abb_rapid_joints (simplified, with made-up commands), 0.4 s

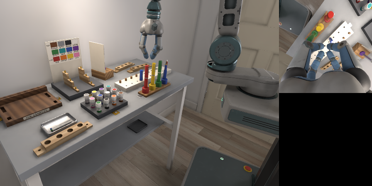R joints -16 12 0 112 -10 67 27, 534 93 159, 1 7 -100, 97 -26 -1, 19, tips 0 -19 158, 19 0 158, 0 19 157, -19 0 158. Torso joints 499. Base. Camera 173 850 408, 41 -77 -48, -87 -49 4
MoveAbsJ [-15.6,12.3,-0.4,112.4,-9.6,66.8,27.2], v10, fine, tool0;
g_MoveTo 19.2;
Set_thumb [0.0,-19.4,157.9];
Set_index [18.8,0.0,157.5];
Set_middle [0.0,18.8,157.3];
Set_ring [-18.6,0.0,157.5];
Set_torso [499.2];
Set_base [0.0,0.0,0.0];

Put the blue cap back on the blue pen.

MoveAbsJ [-12.3,0.2,6.1,106.2,-0.4,67.3,-13.8], v150, fine, tool0;
Set_thumb [0.0,-18.5,157.8];
Set_index [18.3,0.0,157.5];
Set_middle [0.0,18.3,157.7];
Set_ring [-18.3,0.0,157.5];
Set_base [0.1,0.0,0.0];
